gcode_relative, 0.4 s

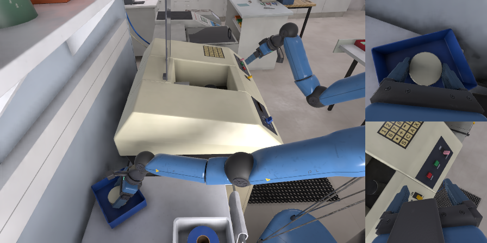R 691 -280 1169, 64 -6 -77, -10 -99 0, 94. L 692 628 920, 36 50 -79, 81 -58 0, 79. Camera 191 719 1672, 55 -50 -66, -70 -71 -4

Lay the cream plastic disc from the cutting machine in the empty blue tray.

T2 G91 G1 X0.0 Y0.0 Z0.0 A0.0 B0.0 C0.0 S89.8
